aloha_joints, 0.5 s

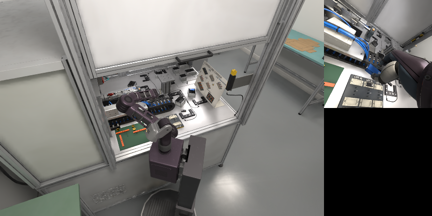R joints 121 -2 96 127 -75 -48 -69, 285 -499 277, 2 0 -100, 33 -94 1, 6, tips 14 28 104, 13 55 105, 6 38 53, -9 36 47, -18 35 43. Torso joints 731. Base. Camera -83 513 1252, 20 -70 -69, -96 -27 0
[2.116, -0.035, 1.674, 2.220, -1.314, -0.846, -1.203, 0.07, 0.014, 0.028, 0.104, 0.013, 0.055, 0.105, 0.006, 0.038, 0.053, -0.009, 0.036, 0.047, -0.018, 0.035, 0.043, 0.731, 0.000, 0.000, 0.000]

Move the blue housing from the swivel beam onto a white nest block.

[2.115, -0.030, 1.676, 2.214, -1.313, -0.846, -1.202, 0.00, 0.016, 0.042, 0.098, 0.015, 0.039, 0.100, 0.006, 0.038, 0.053, -0.009, 0.035, 0.047, -0.018, 0.035, 0.043, 0.731, -0.016, 0.014, -0.053]
